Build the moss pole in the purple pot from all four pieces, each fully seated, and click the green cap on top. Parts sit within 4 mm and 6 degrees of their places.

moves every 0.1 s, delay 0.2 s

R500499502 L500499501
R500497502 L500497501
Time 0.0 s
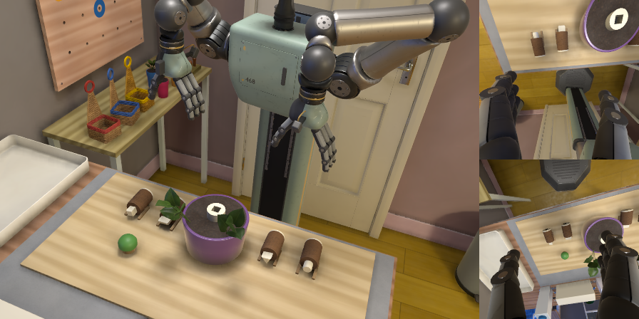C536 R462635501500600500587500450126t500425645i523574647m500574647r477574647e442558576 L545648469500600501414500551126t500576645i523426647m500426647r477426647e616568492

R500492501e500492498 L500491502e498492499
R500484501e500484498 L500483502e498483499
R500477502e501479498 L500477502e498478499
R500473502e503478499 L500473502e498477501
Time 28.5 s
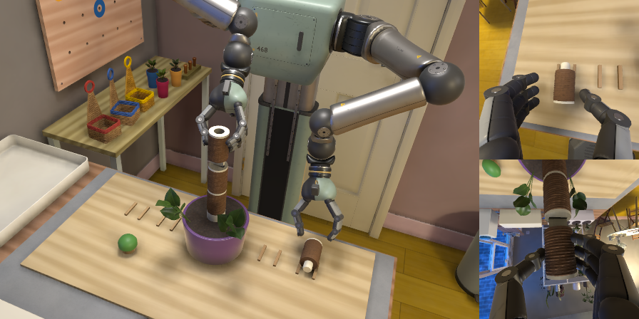C536 R493636459486559421598499482041t500471644i523526646m500530646r477528646e442562540 L560700452499580440408523532065t500542644i523460646m500459646r477460646e620600478

R500504502
R500505502
R499505502
R499505501
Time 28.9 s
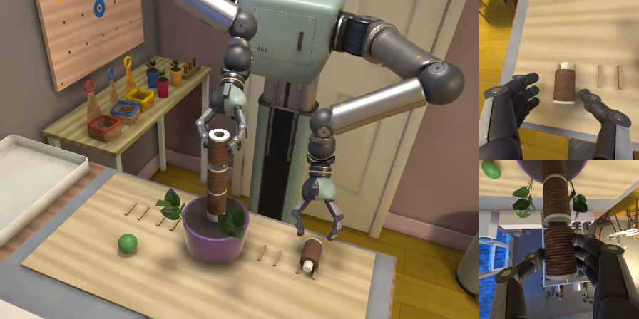C536 R494639459486559421598499482041t500471644i523526646m500530646r477528646e442563539 L560700452499580440408523532065t500542644i523460646m500459646r477460646e620600478

R500505501
R500505502
R499505502
R499505501
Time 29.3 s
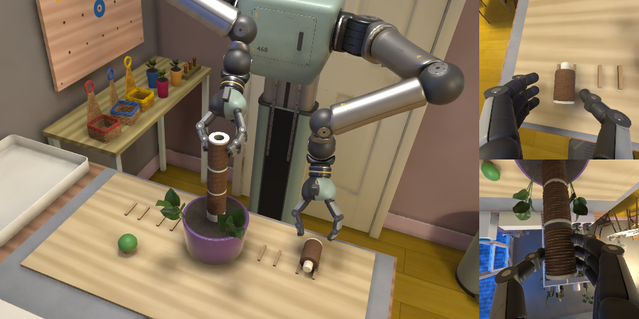C536 R494641459486559421598499482041t500471644i523526646m500530646r477528646e442565538 L560700452499580440408523532065t500542644i523460646m500459646r477460646e620600478

R500504501e503501498
R500504502
hold
hold
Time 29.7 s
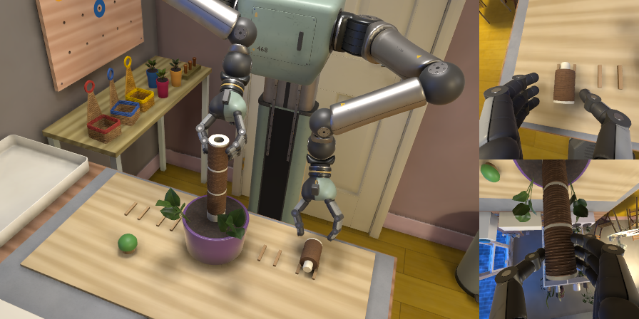C536 R494642459486559420598499482041t500471644i523526646m500530646r477528646e443565538 L560700452499580440408523532065t500542644i523460646m500459646r477460646e620600478

R499503501t500517495i500492498m500487497r500490498 L498502500
R499502501t500506499i500497500m500496500r500497500 L498507499
R499501501t500499500i500501500m500501500r500501500 L497515496
R499500501 L496523494500499500500t500498500i500502500m500502500r500502500
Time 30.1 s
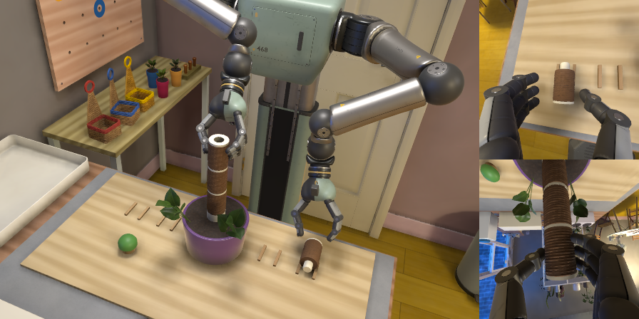C536 R494642459486559420598499482042t500471644i523526646m500530646r477528646e443565538 L560702452499580440408523532065t500542644i523460646m500459646r477460646e620601478

Ri500501500m500501500r500501500 L496525494t500494500i500505500m500505500r500505500
R499499502t500499500i500501500m500501500r500501500 L497523496t500491500i500509500m500509500r500509500
R500498504t500497500i500503500m500503500r500503500 L498514499499500500500t500489500i500511500m500511500r500511500
R501497508t500493500i500509500m500507500r500508500 L499505501t500488500i500512500m500512500r500512500e500509501
